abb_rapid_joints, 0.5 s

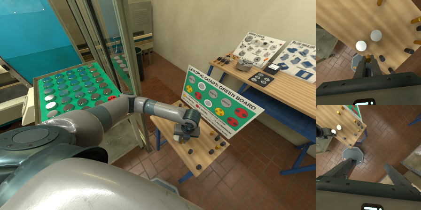R joints 130 75 -95 139 -57 104 -113, 333 -361 484, 0 0 -100, 0 -100 0, 128. L joints 54 19 -83 115 56 -99 108, 432 8 91, 1 0 -100, 29 -96 0, 19. Torso joints 943. Base. Head 25 50. Camera 125 30 763, 58 27 -77, 42 -91 0
T_ROB_R: MoveAbsJ [130.5,75.5,-95.3,139.0,-57.3,103.8,-112.8], vmax, fine, tool0;
T_ROB_R: g_MoveTo 128.0;
T_ROB_L: MoveAbsJ [53.8,18.7,-82.9,115.2,56.0,-99.0,108.3], vmax, fine, tool0;
T_ROB_L: g_MoveTo 18.8;
Set_torso [942.7];
Set_base [0.0,0.0,0.0];
Set_head [25.0,49.9];

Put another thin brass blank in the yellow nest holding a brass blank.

T_ROB_L: MoveAbsJ [54.5,19.1,-82.1,116.6,57.3,-100.1,108.8], vmax, fine, tool0;
T_ROB_L: g_MoveTo 0.0;
Set_base [-0.2,-0.1,0.0];
